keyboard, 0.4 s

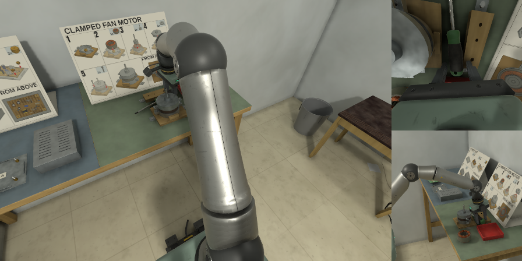R -111 512 695, -5 99 13, -64 -13 76, 47. Base. Camera 540, 0 74 67, 100 0 0

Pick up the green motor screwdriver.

> r7 x47
